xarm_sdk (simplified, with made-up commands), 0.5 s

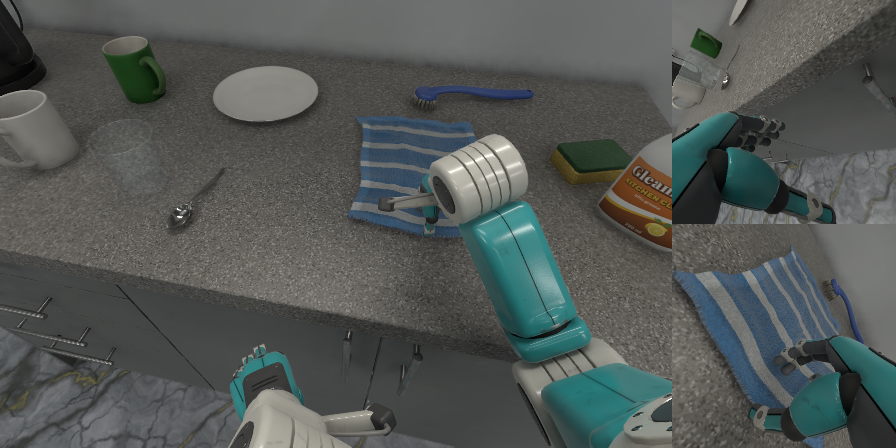R 329 -263 938, 0 0 -100, 86 -50 0, 34, tips 10 9 82, 16 53 83, 4 52 82, -6 27 44, -14 26 39. L 207 -25 916, 0 0 -100, -100 0 0, 63, tips 10 8 81, 14 -69 82, 3 -70 83, -8 -70 80, -19 -69 68. Camera 104 -33 1284, 59 -26 -77, -41 -91 0
right.set_servo_cartesian([329.5, -263.4, 937.8, -179.9, 0.3, 59.8])
right.set_gripper_position(450)
right.move_thumb(9.8, 9.1, 82.0)
right.move_index(15.6, 52.8, 83.0)
right.move_middle(4.1, 52.4, 82.4)
right.move_ring(-6.3, 26.5, 43.9)
right.move_little(-13.9, 25.8, 39.5)
left.set_servo_cartesian([207.1, -24.8, 916.0, 179.9, 0.1, -90.0])
left.set_gripper_position(850)
left.move_thumb(10.0, 7.6, 81.3)
left.move_index(13.9, -69.4, 82.1)
left.move_middle(2.6, -69.7, 82.7)
left.move_ring(-8.3, -70.2, 80.2)
left.move_little(-18.6, -68.6, 67.6)

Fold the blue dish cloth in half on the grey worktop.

right.set_servo_cartesian([330.4, -262.6, 919.7, -180.4, 0.2, 59.8])
right.set_gripper_position(457)
right.move_thumb(10.2, 8.5, 81.9)
right.move_index(15.7, 52.9, 83.0)
right.move_middle(4.1, 52.2, 82.5)
right.move_ring(-6.3, 25.9, 43.9)
right.move_little(-13.8, 25.8, 39.6)
left.set_servo_cartesian([207.1, -24.8, 915.7, 179.9, 0.1, -90.0])
